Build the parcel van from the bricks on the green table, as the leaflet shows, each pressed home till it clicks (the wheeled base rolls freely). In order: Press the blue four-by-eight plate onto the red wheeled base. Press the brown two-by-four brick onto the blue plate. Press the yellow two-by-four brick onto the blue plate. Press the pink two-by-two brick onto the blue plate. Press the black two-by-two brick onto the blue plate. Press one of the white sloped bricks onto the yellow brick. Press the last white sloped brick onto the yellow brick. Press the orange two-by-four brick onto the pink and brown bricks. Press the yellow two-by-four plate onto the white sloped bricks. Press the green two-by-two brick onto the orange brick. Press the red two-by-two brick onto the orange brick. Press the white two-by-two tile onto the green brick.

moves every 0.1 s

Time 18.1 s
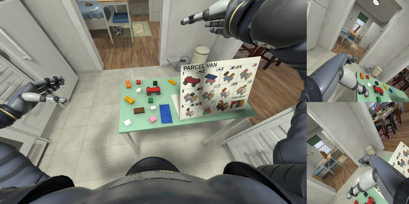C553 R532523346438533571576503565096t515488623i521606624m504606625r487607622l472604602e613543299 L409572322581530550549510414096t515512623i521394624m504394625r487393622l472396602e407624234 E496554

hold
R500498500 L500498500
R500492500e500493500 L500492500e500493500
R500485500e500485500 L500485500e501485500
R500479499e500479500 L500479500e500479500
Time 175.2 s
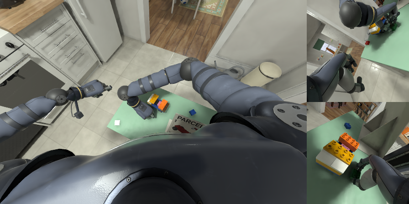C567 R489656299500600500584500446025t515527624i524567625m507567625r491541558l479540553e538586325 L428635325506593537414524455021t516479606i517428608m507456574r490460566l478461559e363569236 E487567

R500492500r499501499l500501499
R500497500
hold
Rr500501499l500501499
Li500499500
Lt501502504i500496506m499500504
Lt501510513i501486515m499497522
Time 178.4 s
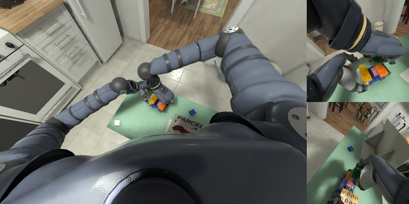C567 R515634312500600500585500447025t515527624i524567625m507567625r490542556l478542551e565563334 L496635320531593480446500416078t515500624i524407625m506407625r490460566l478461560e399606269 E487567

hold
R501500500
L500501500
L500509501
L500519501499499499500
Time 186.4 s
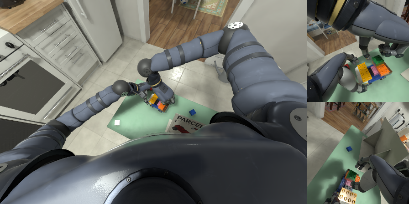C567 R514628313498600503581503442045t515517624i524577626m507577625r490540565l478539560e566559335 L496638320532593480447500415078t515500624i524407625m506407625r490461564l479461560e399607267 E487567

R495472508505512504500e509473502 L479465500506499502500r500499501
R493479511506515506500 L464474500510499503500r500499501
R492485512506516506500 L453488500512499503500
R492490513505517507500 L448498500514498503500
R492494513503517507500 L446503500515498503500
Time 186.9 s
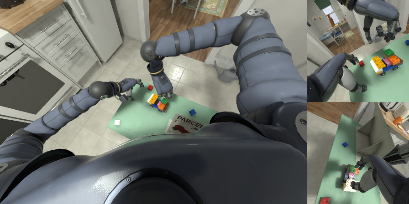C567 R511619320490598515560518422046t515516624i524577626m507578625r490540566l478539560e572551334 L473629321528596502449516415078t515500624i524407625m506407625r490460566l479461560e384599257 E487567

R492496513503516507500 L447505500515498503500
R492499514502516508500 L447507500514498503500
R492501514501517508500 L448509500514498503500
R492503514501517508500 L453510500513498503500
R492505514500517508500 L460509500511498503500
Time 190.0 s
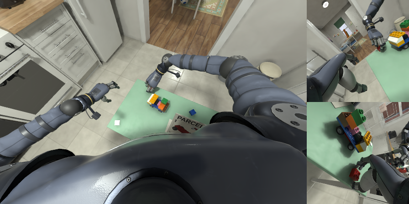C567 R495657347467593518452500412046t515516624i524577626m507578625r490540566l478539560e580582323 L439635323520592533450539422078t515500624i524407625m506407625r490460566l479461560e367581229 E487567

Rt500511500i500488500m499489500
Rt500512500i500487500m500488500
Rt500511500i499488500m500488500
Rt500498500i499499500m500498500
Rt501514496i498492497m500495497r500500499l501500499
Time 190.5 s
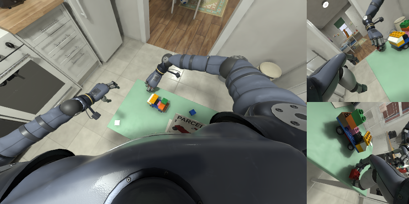C567 R495657347467593518452500412028t515523625i524566626m506567626r490540566l478539560e580582323 L439635323520592533450539422078t515500624i524407625m506407625r490460566l479461560e367581229 E487567

Rt504532488i498485494m499488494r500500497l501500497
Rt506546478i497477491m499481491
Rr500500497l501500497
Ri497475491m499479491r500500497l500500497
hold
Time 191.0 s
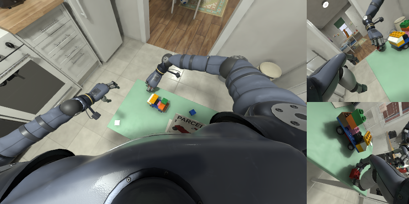C567 R495657347467593518452500412025t515527624i524566626m506567625r490540562l479539556e580582323 L439635323520592533450539422078t515500624i524407625m506407625r490460566l479461560e367581229 E487567

Rt505542479i496475490r500500497l500500498
Rr500500497l500501498
hold
R500492500
R500482499499500499500r500501498l500501498
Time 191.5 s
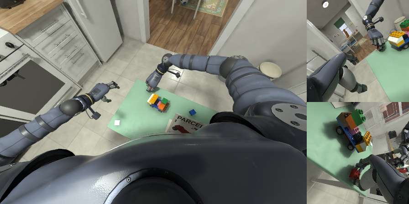C567 R495656347467593518452500412025t515526624i525566626m505567625r490540558l479540553e581581323 L439635323520592533450539422078t515500624i524407625m506407625r490460566l479461560e367581229 E487567

R502471496499496498500e506482506
R505463491500490498500e506477508
R507461486500485497500r499502499l500501499
R508463483500483496500
R509468482499482496500
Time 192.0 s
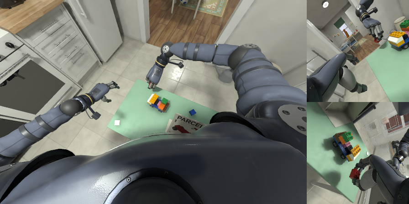C567 R497638341469594512470502405025t515526624i524566626m505567625r490542556l478542551e584571326 L439635323520592533450539422078t515500624i524407625m506407625r490460566l479461560e367581229 E487567

R509473482499481496500
R508477482499480497500 L508498500498500499500
R508479482499481497500e494487506 L518495500495500499500
R509482483499481498500e495488505 L530492500492501498500
R509484483498481498500e495491504 L540491500489502498500
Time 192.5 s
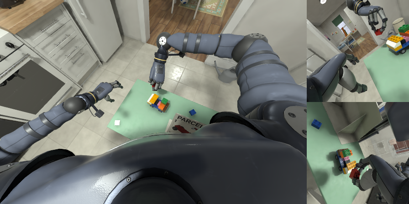C567 R502625331471596500506502400025t515527624i524566626m505567625r490542556l478542551e582564329 L447633323522594527451534420078t515500624i524407625m506407625r490460566l479461560e369584234 E487567

R509486482498481499500e496494503 L546491500487502497500
R509488482499481499500e495494503 L549491500487502497500e520523539
R509490482498481500500e495495503 L550493499486502497500
R508492482498481500500 L550494499486502497500
R508495482498481500500 L550496500486502497500
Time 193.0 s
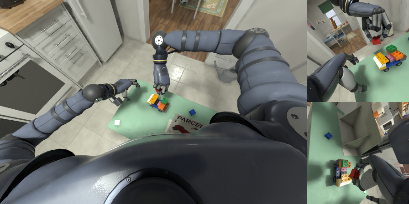C567 R507619321474596488540499409025t515527624i524566626m505567625r490542556l478542551e580561330 L473629321528596501449516416078t515500624i524407625m506407625r490460566l479461560e381597254 E487567

R509497482498481501500 L550498500486502497500
R509499482498481502500 L546504499488502497500
R509502482498481502500 L539510499490502498500
R508506482498481502500 L525514500493501498500
R508509482498482503500e496504500 L511515500
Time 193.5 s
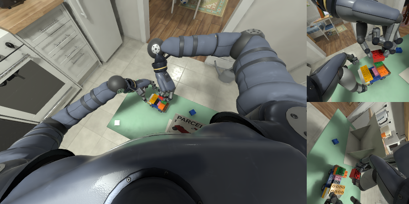C567 R511619311477594476570499429025t515527624i524566626m505567625r490542556l478542551e578563331 L495633320531593480446500416078t515500624i524407625m506407625r490460566l479461560e398605269 E487567

R508516483498483503500e497507499 L503510499
R507522485498485503500e496512498 L501504499500500500500
R505523490498490502500e496512498
R503520496499495501500 L500500501
R501513499
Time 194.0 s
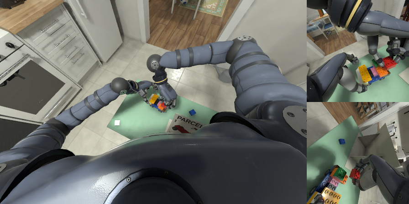C567 R515630304480592468584500447025t515527624i524566626m505567625r490542556l478542551e577568330 L496636320532593480446500416078t515500624i524407625m506407625r490460566l479461560e399606268 E487567

hold
hold
hold
L500509500
L501519500
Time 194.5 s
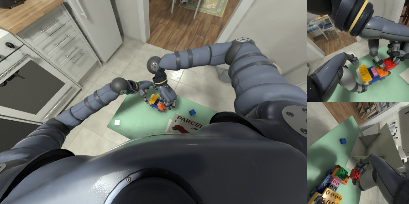C567 R515631304480593468585500447025t515527624i524566626m505567625r490542556l478542551e577569330 L496637320532593480446500416078t515500624i524407625m506407625r490460566l479461560e399606268 E487567

L500525499
L500524500
L500520500
Rt506542480i496474489r500501500 L500515499
L500508500
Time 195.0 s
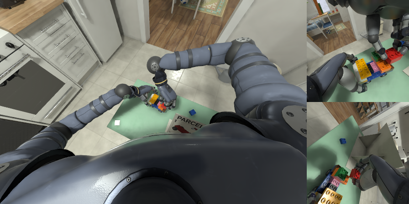C567 R515631304480593468585500447025t515526624i525566626m505567625r490543556l478542551e577569330 L496648320532593480446500416078t515500624i524407625m506407625r490460566l479461560e400609264 E487567

L500502500
hold
Rt507541481m501481491 Lt500495500i500504500m500504500
Rt507540482i491476490 Lt500488500i500512500m500512500
Rt508539483m500481491 Lt500498500i500501500m500501500
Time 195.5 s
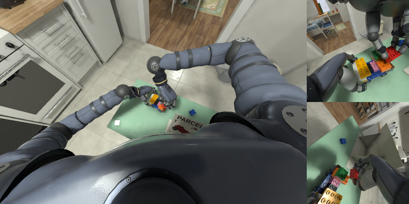C567 R515631304480593468585500447023t512527624i529564625m507567625r490543556l478542551e577569330 L496649320532593480446500416068t515495624i523412625m506412625r490460566l479461560e401609264 E487567

Rt509537483i492477490m498482491 Lt500493500i500503500m500503500l500500499
Rt509537484m498482492 Lt501486499i500506500m500506499r500500497l500500497
Rt508539482m499482492 Lt501477498i499512500m500512499l501500497
Rt508542480i493474489m499481491 Lr500500497
Lt501480497i499512499m500511498r500500497l501499498
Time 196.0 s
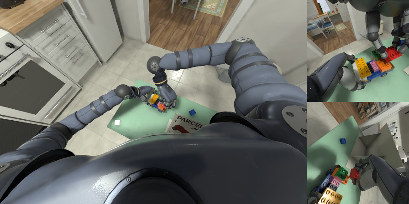C567 R515631304480593468585500447024t515527624i524566626m506565624r490543556l478542551e577569330 L496649320532593480446500416059t515489624i523415626m506415625r490460563l479461557e401609264 E487567

Ll500500498
Rt504543479i504474490m501484492 Lr500500497l500500498
Rt500543479m501485493 Lt501479497r500500497l500500498
Rt498543479
Ri495474489 Li500510499r499499498l500499498
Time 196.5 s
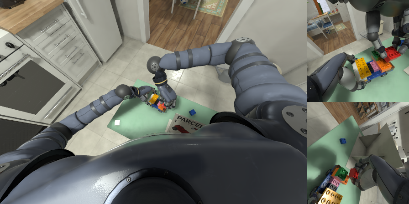C567 R515631304480593468585500447022t515527624i528565626m506564624r490543556l478542551e577569330 L496649320532593480446500416058t515489624i523416625m506416625r491460559l479460553e401609264 E487567

Rt505540481
R500500500498500500500t512532486i490476490m501486493
R499500500495501500500t514525490i490477490m501496498 Lr500499499l500499499
R499501500492501500500t514522492i491478491m501498499
R500501501490501500500t511518494i494479493m501505503
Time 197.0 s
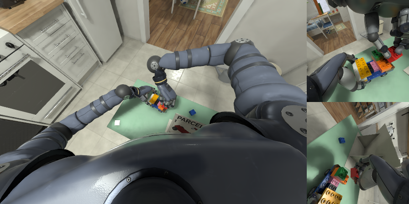C567 R515631304479590462584496446015t512532623i526569626m506555620r490543556l478542551e577570329 L496649320532593480446500416058t515489624i524416625m506416625r490458557l478459552e401609264 E487567

R500501501489500500500i494475492m501506504 Lr500499499
R500501501490500500500t508521492i495473490
R499501500493501501500t507524491i496472490m500505503
R500501500495501501500t506527489i497470489m500503502
R501504500t506531486i497468487m500502501
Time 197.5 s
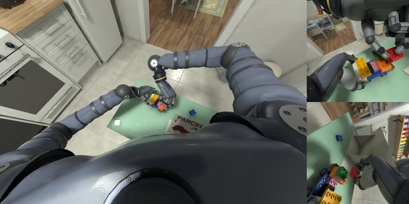C567 R515632304478583448584489446017t516531623i523570627m506556621r490543556l478542551e576573329 L496649320532593480446500416058t515489624i524416625m506416625r490458556l478458551e401609264 E487567

R500507500t506532485m500501501
R500508500t506535484i496464486m500498501
R500508500t507538482i499463485m500498501
R500507500t507539481i498462484
R500506500t507535484i496468488m500502502
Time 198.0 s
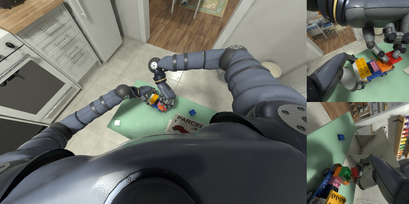C567 R515636304478583448583488446015t514532623i525570627m506554621r490543556l478542551e575575328 L496649320532593480446500416058t515489624i524416625m506416625r490458556l478458551e401609264 E487567

R500505500t507528489i495472490m500505503
R500503500t508521493i495475492m501507504
R500502500t508515496i496478494m501509504
R500501499t506512497i498480495m501510504
Rt506509498i497482496
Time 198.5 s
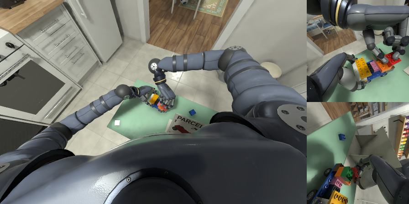C567 R515637304478582448584489446017t514531624i525571627m506556622r490543556l478542551e575575328 L496649320532593480446500416058t515489624i524416625m506416625r490458556l478458551e401609264 E487567

R501501499t506508498i497483496
R501501500500500499500t507509498
R501502501t507511497i497482495
Rt508513496i496479493
R500501502t508515495i496478493m500507503
